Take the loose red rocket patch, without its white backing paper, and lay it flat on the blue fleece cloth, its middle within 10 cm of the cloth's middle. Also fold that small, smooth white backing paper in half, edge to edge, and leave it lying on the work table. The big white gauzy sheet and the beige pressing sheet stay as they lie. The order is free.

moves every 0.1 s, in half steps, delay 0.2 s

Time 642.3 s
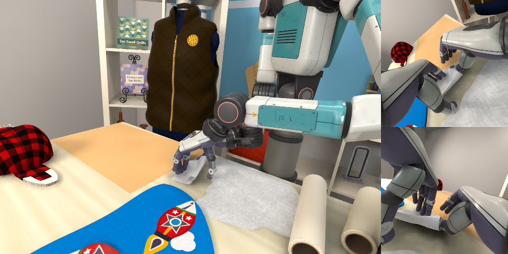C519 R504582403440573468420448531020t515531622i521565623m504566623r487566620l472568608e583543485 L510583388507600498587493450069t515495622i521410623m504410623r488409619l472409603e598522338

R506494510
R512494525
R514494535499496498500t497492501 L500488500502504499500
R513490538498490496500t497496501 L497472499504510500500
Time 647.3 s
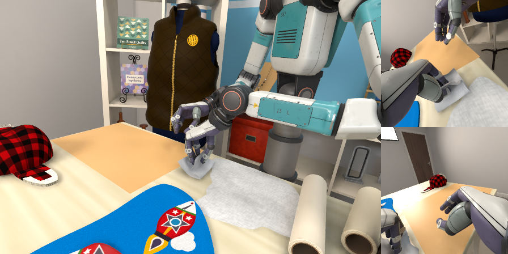C519 R499567430473564428404482520021t515530622i521565623m504566623r487566620l472568608e576535530 L515579399505600499587495451000t515459623i521445621m504446623r488448620l472447607e601525342

Li500504499
Lt500497499i500505499
hold
Lt500496498i500502499
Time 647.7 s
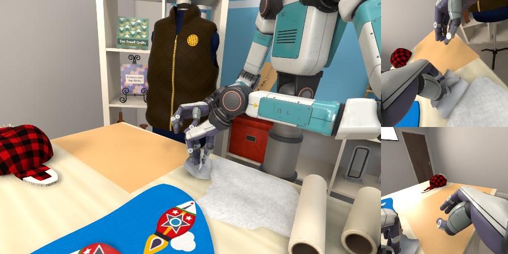C519 R499567430473564428404482520021t515530622i521565623m504566623r487566620l472568608e576535530 L515579399505600499587495451000t515459624i521446621m503450624r488452620l472450606e601525342

Lt501487495i499504499m501505498
Lt502479491i499508497m501507496
Lt503474487i499511495m501508495
hold
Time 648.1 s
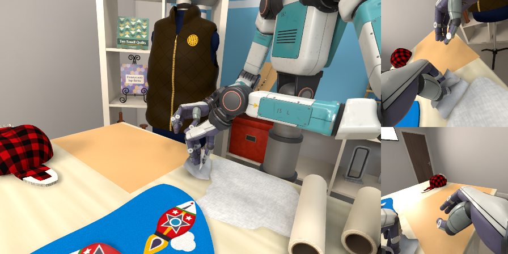C519 R499567430473564428404482520021t515530622i521565623m504566623r487566620l472568608e576535530 L515579399505600499587495451000t515459624i521448620m504451624r488452620l472450606e601525342

Li499511496
hold
Lm502507497
Lt502475488
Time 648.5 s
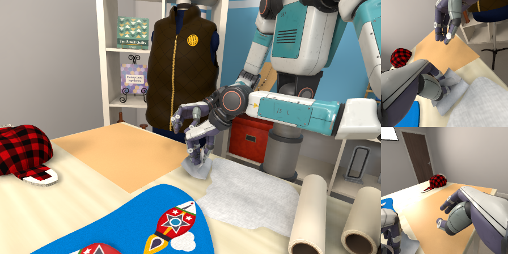C519 R499567430473564428404482520021t515530622i521565623m504566623r487566620l472568608e576535530 L515579399505600499587495451000t516457623i522447621m503452623r488452620l472450606e601525342

hold
hold
Li497512495
hold
Li498512495
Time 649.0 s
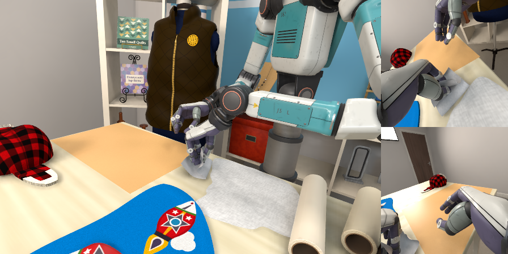C519 R499567430473564428404482520021t515530622i521565623m504566623r487566620l472568608e576535530 L515579399505600499587495451000t515457623i522447621m503452623r488452620l472450606e601525342

hold
hold
hold
hold
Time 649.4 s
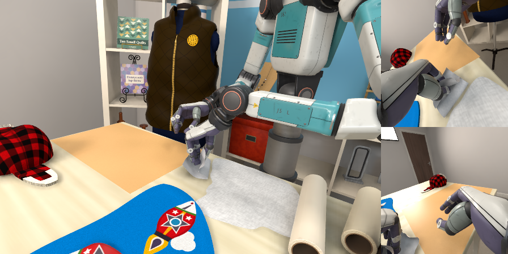C519 R499567430473564428404482520021t515530622i521565623m504566623r487566620l472568608e576535530 L515579399505600499587495451000t515457623i520446621m503452623r488452620l472450606e601525342

L499484498506498510500
L498472496514498523500
L498474494515498526500
L495484493512496525500
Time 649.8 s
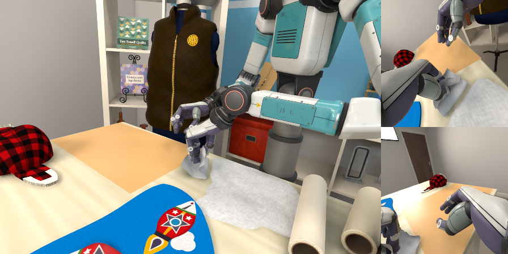C519 R499567430473564428404482520021t515530622i521565623m504566623r487566620l472568608e576535530 L514576399497600504588504452000t515457623i521446621m503452623r488452620l472450606e605523341

L493490492512496523500
L489492489512496525500
L486496486512496525500
L485498485512496525500
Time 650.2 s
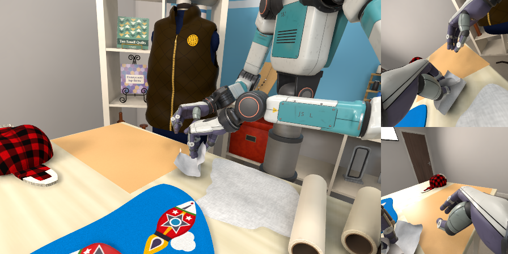C519 R499567430473564428404482520021t515530622i521565623m504566623r487566620l472568608e576535530 L511573398478597513586525456000t515457623i521446621m503452623r488452620l472450606e612521340

L482498483514494524500
L482498483514494523500
L489500489
L497500497502500504500
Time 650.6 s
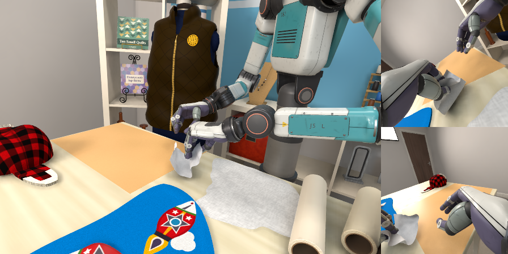C519 R499567430473564428404482520021t515530622i521565623m504566623r487566620l472568608e576535530 L507572394460589521581545463000t515457623i521446621m503452623r488452620l472450606e616520340

hold
hold
hold
hold
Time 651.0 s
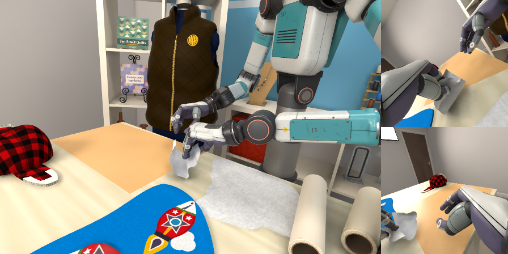C519 R499567430473564428404482520021t515530622i521565623m504566623r487566620l472568608e576535530 L507572394459589522580547463000t515457623i521446621m503452623r488452620l472450606e616520340

L487510499497502508500
L476520499493502514500
L481524501493504509500
L496524502497506503500
